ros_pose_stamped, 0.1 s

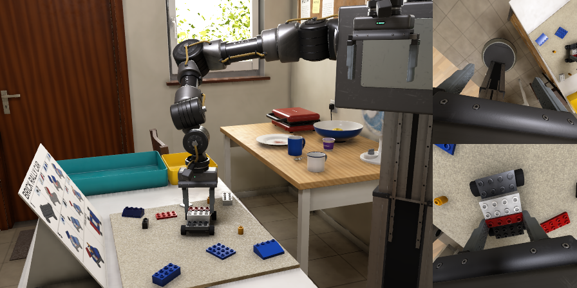R 354 -490 64, 0 0 -100, 52 -85 0, 62. L 316 -15 465, 0 0 -100, 0 -100 0, 110. Base. Camera 1257 219 560, -79 -56 -25, -57 82 -3
right_pose: {position: {x: 0.3545, y: -0.4898, z: 0.0638}, orientation: {x: 0.963, y: 0.271, z: 0.001, w: 0.001}}
right_gripper: {position: 0.0623}
left_pose: {position: {x: 0.3162, y: -0.0151, z: 0.4647}, orientation: {x: -1.000, y: 0.000, z: 0.000, w: 0.000}}
left_gripper: {position: 0.1100}
base: {forward: 0.0000, left: 0.0000, turn_left: 0.000}

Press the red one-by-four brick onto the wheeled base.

right_pose: {position: {x: 0.3534, y: -0.4893, z: 0.0596}, orientation: {x: 0.962, y: 0.271, z: 0.000, w: 0.000}}
right_gripper: {position: 0.0524}
base: {forward: -0.0001, left: 0.0000, turn_left: 0.000}
